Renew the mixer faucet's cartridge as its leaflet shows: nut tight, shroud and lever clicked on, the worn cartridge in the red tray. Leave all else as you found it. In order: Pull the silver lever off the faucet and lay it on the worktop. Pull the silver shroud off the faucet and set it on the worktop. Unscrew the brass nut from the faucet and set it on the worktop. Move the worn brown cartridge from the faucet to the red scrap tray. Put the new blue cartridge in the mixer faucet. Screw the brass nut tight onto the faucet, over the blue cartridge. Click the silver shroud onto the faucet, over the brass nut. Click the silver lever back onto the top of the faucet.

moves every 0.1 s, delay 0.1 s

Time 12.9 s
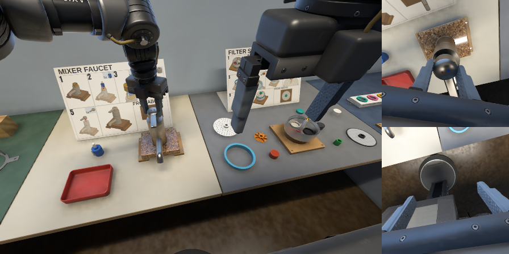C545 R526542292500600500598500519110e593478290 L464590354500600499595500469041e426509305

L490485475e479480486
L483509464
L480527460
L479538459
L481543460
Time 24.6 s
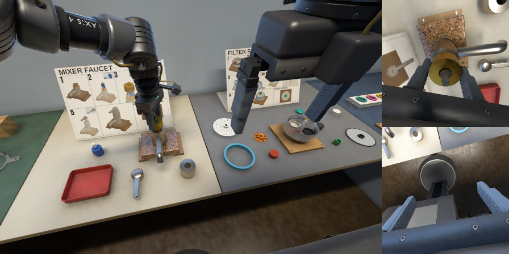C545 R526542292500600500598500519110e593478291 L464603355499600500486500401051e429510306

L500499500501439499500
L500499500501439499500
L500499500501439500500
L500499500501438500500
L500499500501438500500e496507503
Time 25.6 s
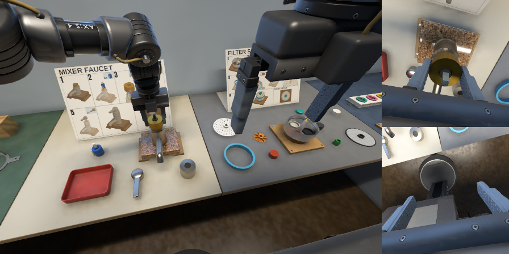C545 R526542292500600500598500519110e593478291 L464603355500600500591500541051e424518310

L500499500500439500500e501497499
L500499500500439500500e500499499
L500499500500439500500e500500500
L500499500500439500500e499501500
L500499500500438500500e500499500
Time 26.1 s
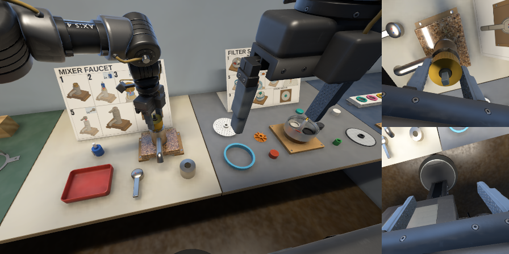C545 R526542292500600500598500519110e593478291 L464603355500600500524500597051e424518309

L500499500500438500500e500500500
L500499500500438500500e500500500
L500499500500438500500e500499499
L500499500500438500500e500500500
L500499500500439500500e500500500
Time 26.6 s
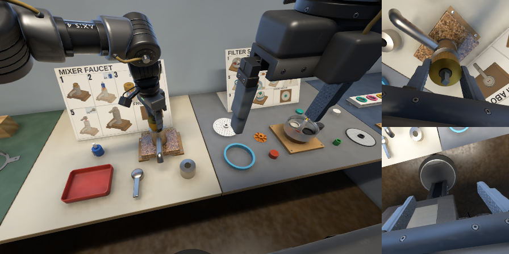C545 R526542292500600500598500519110e593478291 L464603355500600500430500571051e424518310

L500499500500442500510
L500500500500461500500
L500500500500482500500
hold
L500500499500504500500
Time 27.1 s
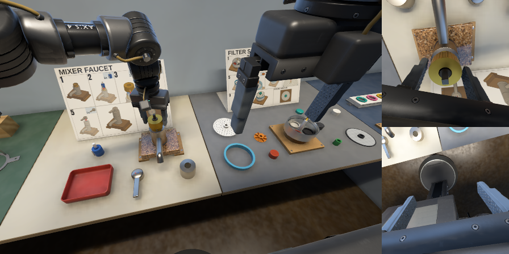C545 R526542292500600500598500519110e593478291 L464603355500600500401500513061e423520310

L500500499500524500500e502492497
L500500500500545500500
L500499500500559500500
L500499500500563500500
L500499500500563500500e507485493
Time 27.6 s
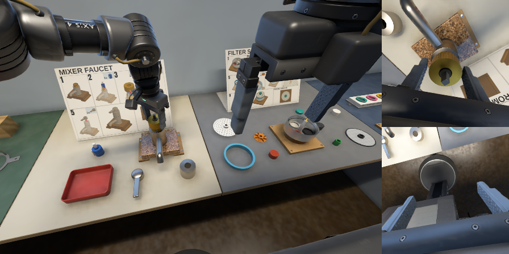C545 R526542292500600500598500520110e593478291 L464603355500600500425500566061e424517309

L500500500500563500500
L499500500500563500500
L500500499500563500500
L500499500500563500500
L500500500500563500500e502497498
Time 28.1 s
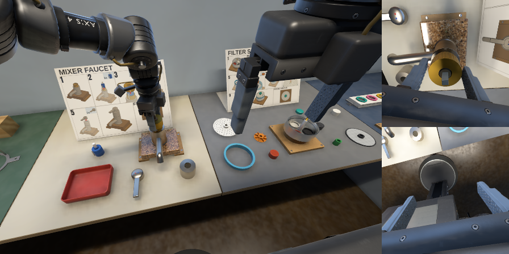C545 R526542292500600500598500519110e593478291 L464603355500600500519500598061e428511306

L500500500501563500500e499500500
L500500500500563500500e498501500
L499499500500563500500e500499499
L500500500500563500500e499500500
L500500500500563500500e499501501
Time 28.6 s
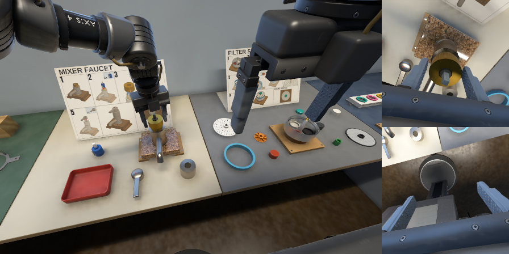C545 R526542292500600500598500519110e593478291 L464603355500600500597500523061e429509305

L500500500500563500500
L500500500500563500500e501499499
L500500499500563500500e500499499
L500500499500563500500e499501500
L500500500500563500500e500500500
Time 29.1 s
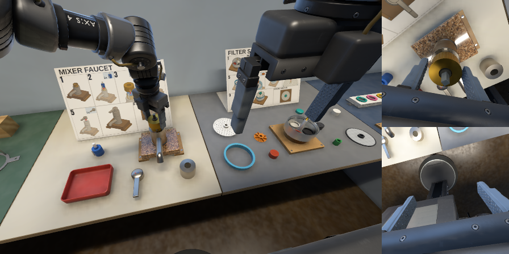C545 R526542292500600500598500519110e593478291 L464603355500600500577500436061e429509305

L500500500500563500500e499501501
L500500500500563500500e499501501
L500500500500562500500e500500500
L500500500500559500500e500500500
L500499500500540500500
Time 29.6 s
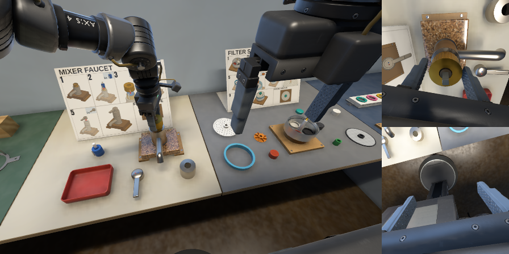C545 R526542292500600500598500520110e593478291 L464603355500600500484500401061e429509305

hold
hold
L500500500500500500500
hold
L500500500500500500479
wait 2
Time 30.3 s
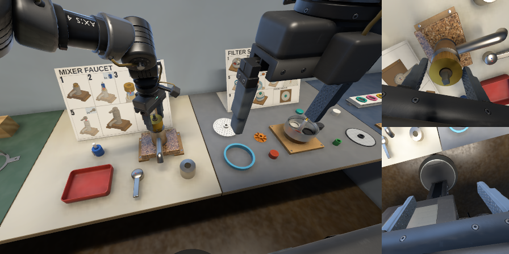C545 R526542292500600500598500519110e593478291 L464603355500600500459500409061e429509305

L500500500
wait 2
L500500500500488500500
L500500500500465500500
L500500500500446500500
L500500500500438500500
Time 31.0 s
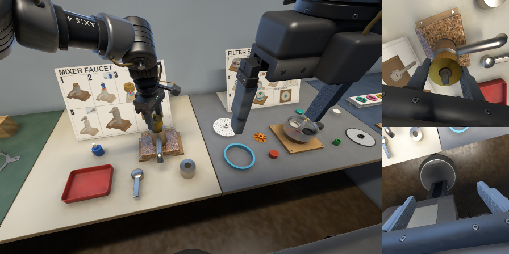C545 R526542292500600500598500519110e593478291 L464603355500600500476500403051e428510306

L500500500500437500500
L500500500500437500500
L500500500500437500500
L500500500501437500500e494511504
L500500500501437500500e497506502
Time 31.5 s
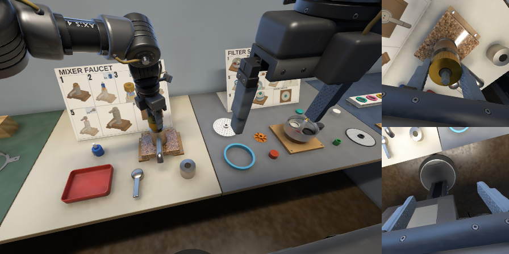C545 R526542292500600500598500519110e593478291 L464603355500600500577500437051e424518309

L500500500501436500500e499500500
L500500500501437500500e500499500
L500500500501437500500e499500500
L500500500500438500500e500500500
L500500500500437500500e500500500
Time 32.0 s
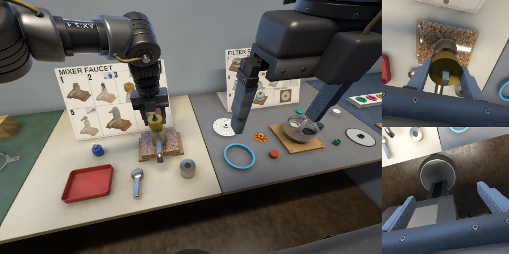C545 R526542292500600500598500519110e593478291 L464602355500600500594500535051e424518309

L500500500500437500500e500500500
L499500500500437500500e500499499
L499500500500437500500e499501500
L499500500500437500500e500500500
L499500500500437500500e500501501
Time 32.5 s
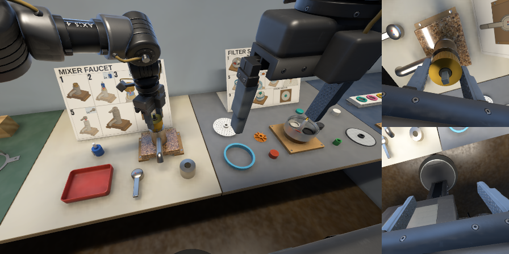C545 R526542292500600500598500519110e593478291 L464602355500600500517500599051e424518309

L499500500500437500500e500500500
L499500500500436500500e500499500
L499500500500437500500e500499500
L499500500500437500500e500500500
L499500500500438500500e499502501
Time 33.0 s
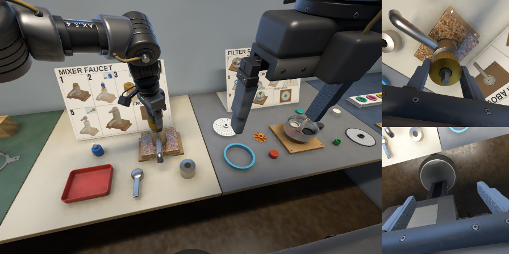C545 R526542292500600500598500519110e593478291 L464602355500600500430500572051e424518309

L500500500500450500510e500500500
L500500500500471500500
hold
hold
L500500500500513500500
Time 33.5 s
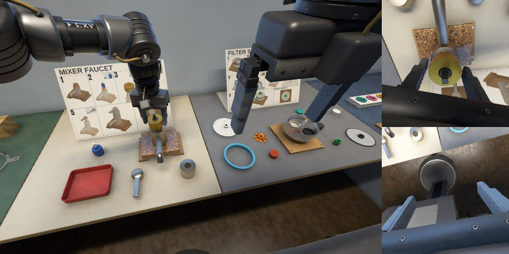C545 R526542292500600500598500520110e593478291 L464603355500600500401500514061e424518310

L500500500500535500500
L500500499500554500500e505487494
L500499499500561500500
L500499499500562500500
L500499500500563500500
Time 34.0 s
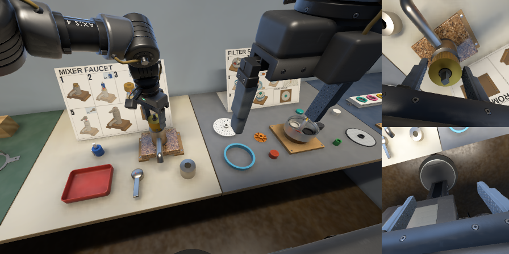C545 R526542292500600500598500519110e593478291 L464602355500600500432500573061e426513307

L500500500500563500500e509486493
L500500500500563500500e507489494
L499500500500563500500e503494497
L500500500500563500500e500498499
L500500500500563500500e500500500
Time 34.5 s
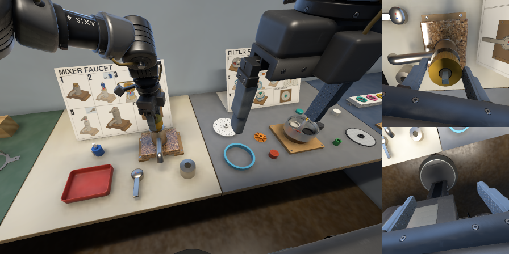C545 R526542292500600500598500519110e593478291 L464602355500600500529500596061e429509306

L500500500500563500500e499501500
L500500500500563500500e499501500
L500499500500563500500e500499499
L500500500500563500500e500499499
L500500500500563500500e499500500
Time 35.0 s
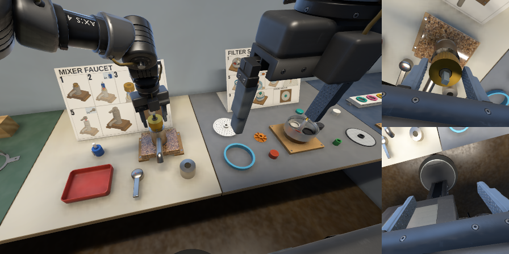C545 R526542292500600500598500519110e593478291 L464602355500600500594500533061e429509305

L500500500500562500500e499501500
L500500500500563500500e500499499
L500500500500563500500e500499499
L500500500500563500500e500498499
L500500500500562500500e500499500
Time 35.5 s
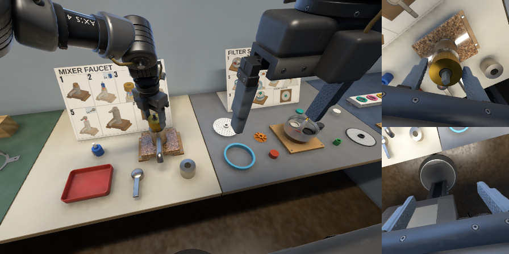C545 R526542292500600500598500519110e593478291 L464602355500600500576500435061e429509305

L500500500500563500500e500499500
L500500500500563500500e499501500
L500500499500563500500e499501500
L500500499500550500500e499502501
L500499500500528500500
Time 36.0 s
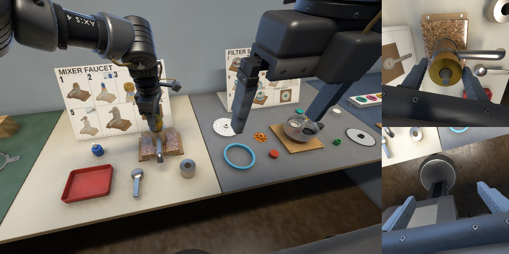C545 R526542292500600500598500519110e593478291 L464602355500600500483500401061e429509305

hold
hold
hold
L500500500500500500479
hold
hold
